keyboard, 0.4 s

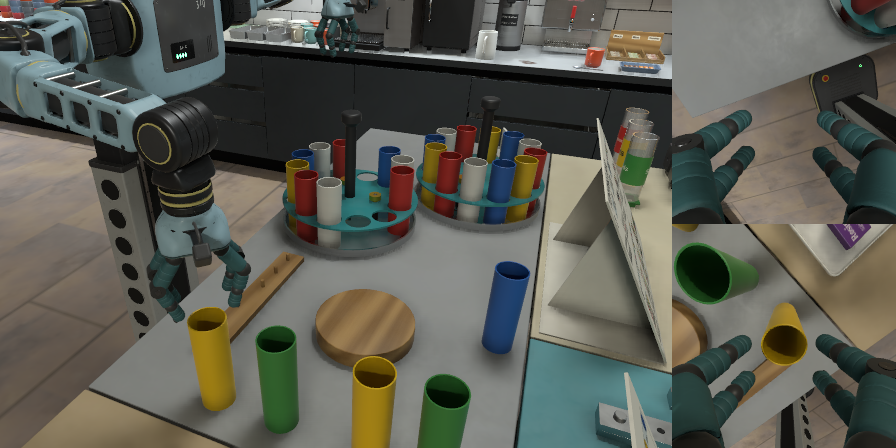R -170 405 517, 0 100 0, -92 1 -39, 54, tips 18 -35 131, 19 35 131, -19 35 131, -19 -35 131. L 6 261 1411, 0 100 0, -69 0 -72, 55, tips 19 36 131, 19 -35 131, -19 -35 131, -19 35 131. Base. Camera 593, 0 50 87, 100 0 0

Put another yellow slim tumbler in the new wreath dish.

R> a1 f19 w1 L> x1
